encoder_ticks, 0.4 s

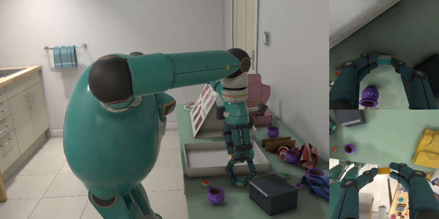R joints 106 110 -88 122 108 -87 112, 338 -402 301, 0 0 -100, 21 -98 0, 25, tips 0 -22 145, 12 20 146, -12 20 146. L joints 95 18 -100 74 -81 56 41, 431 -75 23, -8 -13 -99, 85 -52 0, 26, tips 0 22 145, 12 -21 146, -12 -21 146. Torso joints 471. Base. Camera 184 -1117 660, -2 95 -30, 100 0 -7
3256,3294,1043,3439,3271,1059,3320,25,0,-22,145,12,20,146,-12,20,146,3127,2250,906,2890,1123,2683,2513,26,0,22,145,12,-21,146,-12,-21,146,471,0,0,2048

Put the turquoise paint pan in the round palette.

3256,3294,1043,3439,3271,1059,3320,10,0,-11,142,12,11,143,-12,12,144,3142,2266,915,2911,1130,2693,2519,10,0,11,142,12,-14,144,-12,-13,145,471,0,0,2048
